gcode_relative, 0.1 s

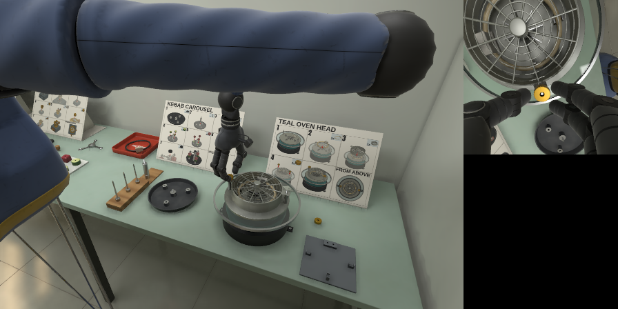R 536 -419 193, -1 0 -100, -93 37 1, 27, tips 0 -26 176, 15 24 178, -15 24 178. Base. Camera -155 -699 725, 79 31 -53, 37 -93 0

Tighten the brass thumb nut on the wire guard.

G91 G1 X-0.1 Y0.6 Z-0.2 A0.2 B-0.2 C10.5 S26.7
